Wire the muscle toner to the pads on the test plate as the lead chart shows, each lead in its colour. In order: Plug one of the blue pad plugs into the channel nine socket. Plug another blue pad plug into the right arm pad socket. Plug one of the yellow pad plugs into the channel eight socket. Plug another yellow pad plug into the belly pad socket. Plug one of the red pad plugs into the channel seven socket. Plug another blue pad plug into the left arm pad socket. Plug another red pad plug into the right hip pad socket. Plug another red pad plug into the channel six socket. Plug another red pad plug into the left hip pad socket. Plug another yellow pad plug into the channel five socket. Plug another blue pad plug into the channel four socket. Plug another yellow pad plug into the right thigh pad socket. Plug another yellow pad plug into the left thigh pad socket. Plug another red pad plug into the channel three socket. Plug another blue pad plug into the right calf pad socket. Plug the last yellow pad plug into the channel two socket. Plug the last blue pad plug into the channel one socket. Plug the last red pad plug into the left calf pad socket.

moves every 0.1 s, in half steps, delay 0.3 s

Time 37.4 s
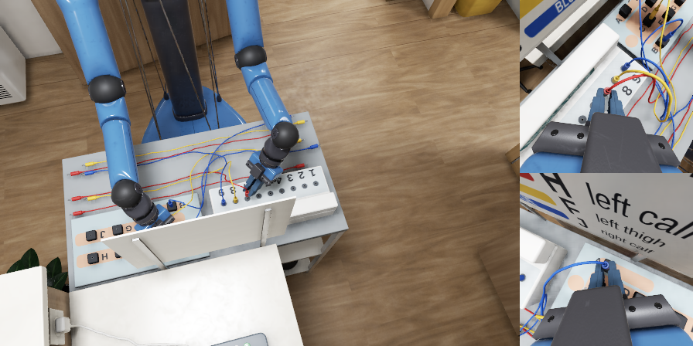C566 R453793320544582463435500424011e404740418 L506788361459582460430500571012e505751460

hold
hold
R502508499 L500510500499500502500
R502516499 L500520500497500503500
R500516500 L501518502
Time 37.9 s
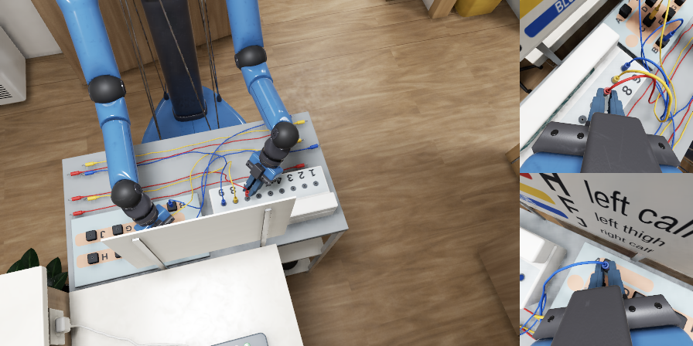C566 R453793320544582463435500424011e404740418 L506788361459582460430500571012e505751460

R500514500499500498500 L502512499
R500514500 L500514500
R499516502 L501518502
R499522502501500502500 L501522502502500499500
R499530504503500503500 L501528502504500499500
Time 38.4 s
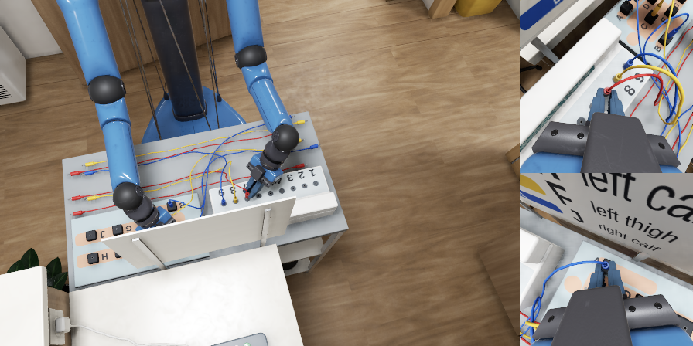C566 R453797319545581463435500424011e404739417 L506792361458581459430500571012e505751461

R497532505 L499528504506500498500
R498534507505500505500 L499532504507500496500
R498534507 L499530502
hold
hold
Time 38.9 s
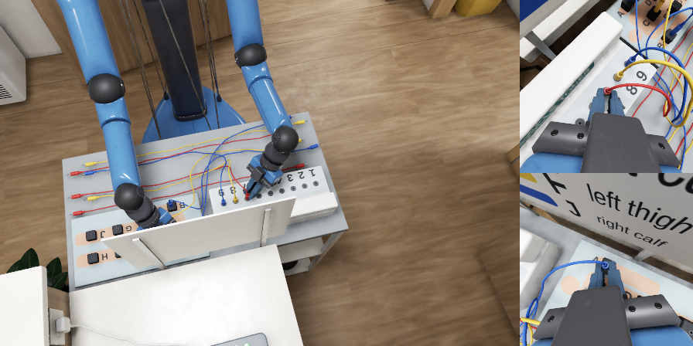C566 R453800319545581461435499424011e404739417 L506795361458581458430501571012e505751461

hold
hold
hold
hold
R499514504505500503500 L499514502504500499500
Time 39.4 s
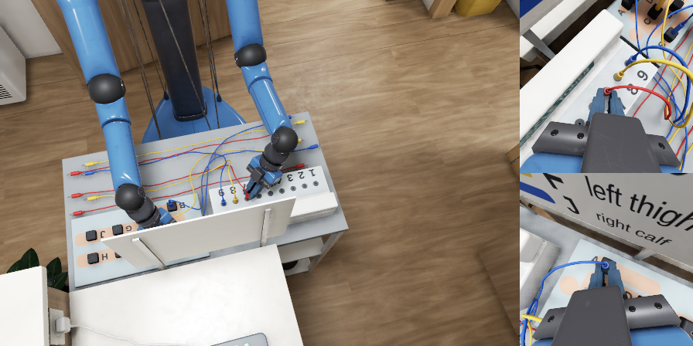C566 R453801320544581461435499424011e405739416 L506795361459581459430501571012e505751460

R499504502500500500510 L499504502500500500510
R499502502 L498502501
hold
hold
hold
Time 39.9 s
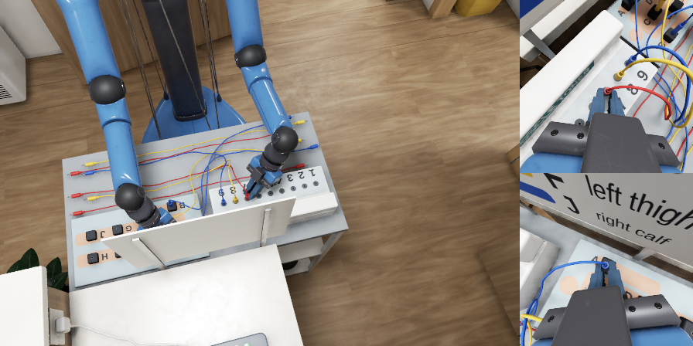C566 R453801320545580461435499424011e404740418 L506795361458581458430501571012e505752461

hold
R498494501 L503496503500500500503
R487474512 L514478513
R471450524501498502500 L522460521501502496500
R463440531498494509497 L521458523506506484500
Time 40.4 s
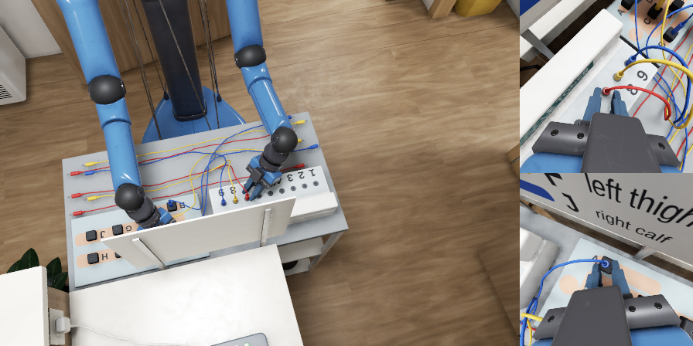C566 R453801320544581461435499424021e404740418 L506796361459581459430501571022e505752461

R461440531499490519500 L516466521510510475500
R460448529499486525500 L515470519511510472500
R459454525500482529500 L519472518511510472500
R457458524501482533500 L522476519511512472500
R455458525501482533500 L523478523513514470500
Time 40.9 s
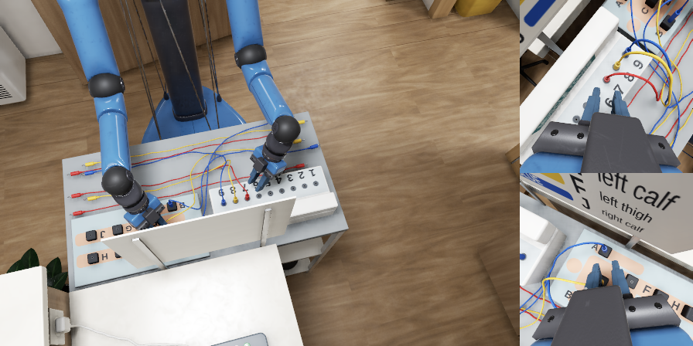C566 R444787327538585463440492421018e401746425 L511786367468588464434507575025e505752462

R451462526501482533500 L521482525513512470500
R447464525503482532500 L522486527511512472500
R445466525503482532500 L524490529511512472500
R444468523503484532500 L524494529513512470500
R442472524503484534500 L524500529513512470500
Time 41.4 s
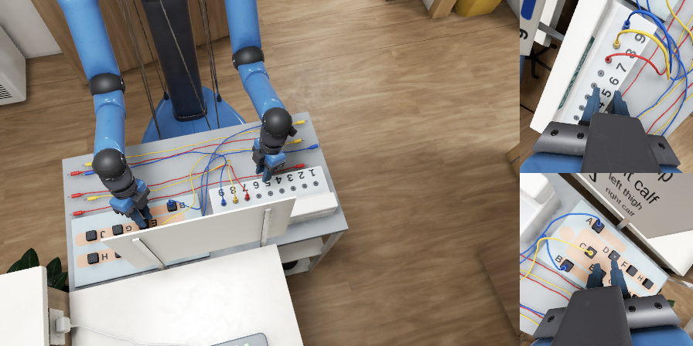C566 R431776333517593467459477412018e401747426 L517780373491597477446515583025e503751459

R440474524505484534500 L526504528511512472500
R438476525505486534500 L526504528511512472500
R436480523505486534500 L524506529513512472500
R434486524505486536500 L524510529513512472500
R432494525507486535500 L524514527511512470500
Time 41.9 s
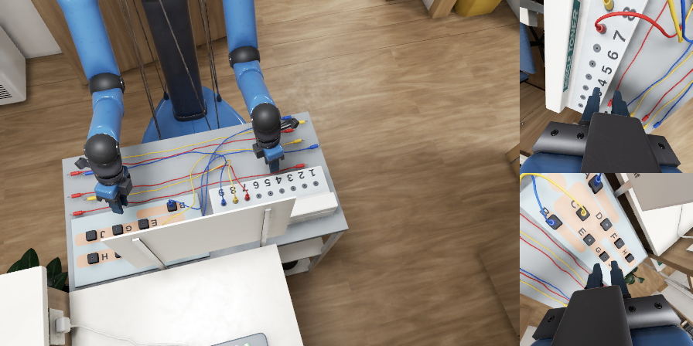C566 R415768340493595471481470406018e400747426 L524780380516598487461518590025e500752460

R432506525507488533500 L524516527511512470500
R433516522507488533500 L521518525513512472500
R437528521507488535500 L519522524513512472500
R445542519507490535500 L518526522511512470500
R457556516509492535500 L518528520511510470500
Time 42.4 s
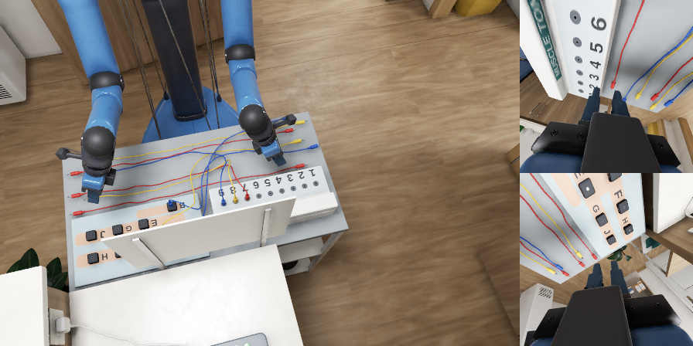C566 R397767347467591473503473404018e399750430 L531783388541591495477516596025e497755466

R464564514509492535500 L515530517511510470500
R473568509509492535500 L512534515513510472500
R481572507509494535500 L509534512511510472500
R487574506509496533500 L506536509511510472500
R493572504508496531500 L504536507511510472500
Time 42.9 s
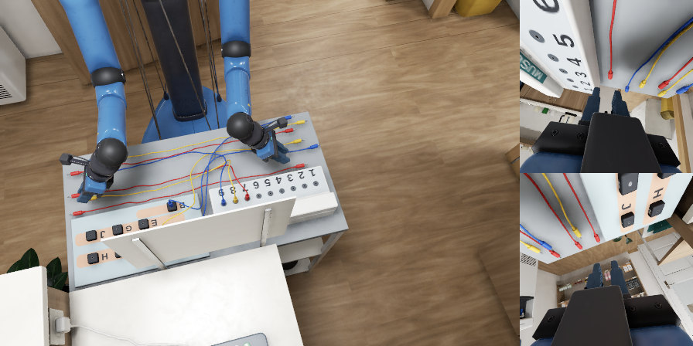C566 R384781351441577477519485403018e397754439 L536791394565576499491509599025e493758473

R498558501507496525500 L503528503506508478500
R500540500505498517500 L501518502505506486500
R500520500 L500508500502502493500
R501506502501500502500 L501504502501500498500
hold
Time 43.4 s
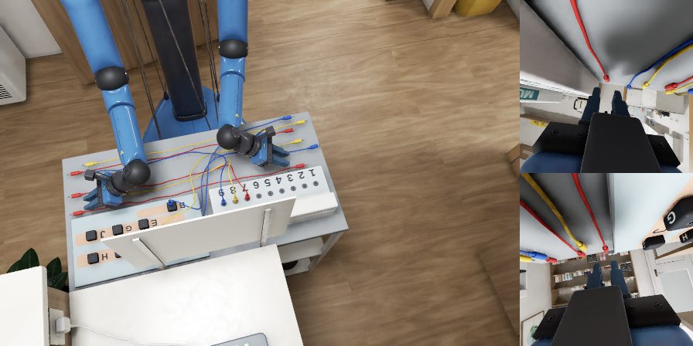C566 R381799352422559480525499403018e400754439 L537800395581559499501501600025e491759476

hold
L500498500
hold
hold
R487514499498500501500
R475528500 L502502499
